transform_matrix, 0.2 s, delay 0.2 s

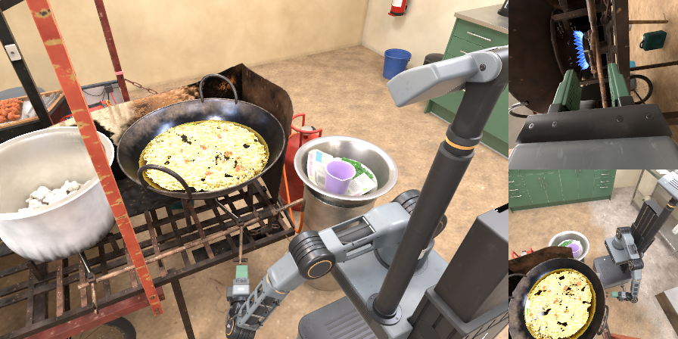R 282 436 51, 91 -41 0, -1 0 -100, 41. Camera -340 658 1064, 70 -31 -64, -41 -91 -1
matrix: -0.411 -0.006 0.912 0.282 -0.912 -0.003 -0.411 0.436 0.006 -1.000 -0.004 0.051; gripper: 0.041

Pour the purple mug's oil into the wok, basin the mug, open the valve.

matrix: -0.411 -0.007 0.912 0.301 -0.912 -0.003 -0.411 0.433 0.005 -1.000 -0.005 0.052; gripper: 0.034
